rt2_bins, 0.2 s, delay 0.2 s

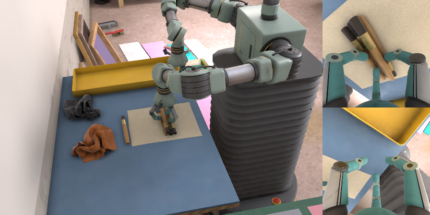R 366 -159 76, 0 0 -100, -100 0 0, 48, tips 0 -32 147, 28 16 146, -28 16 147. L 466 56 20, 0 0 -100, 100 2 0, 41, tips 0 29 132, 25 -14 132, -25 -14 132. Base. Camera 619 1151 961, -10 -78 -62, -98 16 -5

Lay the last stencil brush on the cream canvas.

0 128 128 128 128 128 128 168 128 128 128 128 128 128 128 128 128 129 128 138 128 128 128 181 128 128 128 128 128 128 128 128 128 128 128 128
